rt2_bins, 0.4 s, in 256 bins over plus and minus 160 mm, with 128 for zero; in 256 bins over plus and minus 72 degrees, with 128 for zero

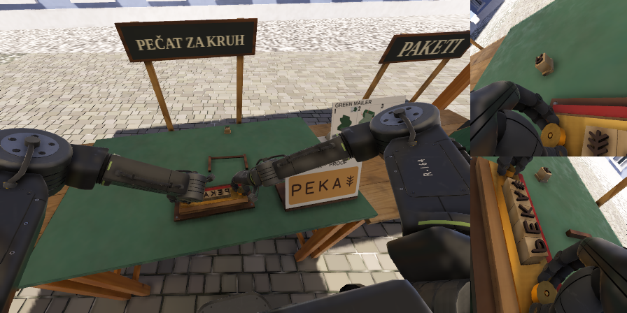R 477 -104 45, -1 -2 -100, 75 66 -2, 22, tips 13 22 105, 20 56 105, 5 57 105, -8 34 55, -18 32 50. L 480 104 46, -1 -1 -100, -71 -70 1, 23, tips 12 -23 104, 21 -58 105, 5 -60 105, -9 -34 55, -18 -33 50. Base. Camera 133 -18 613, 68 -13 -73, -19 -98 0

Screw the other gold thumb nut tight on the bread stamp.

0 129 128 129 128 128 131 240 129 140 124 127 124 127 128 124 126 128 128 126 128 128 127 128 128 128 128 128 131 237 129 118 124 127 132 127 128 135 126 128 128 126 128 128 127 128 128 128
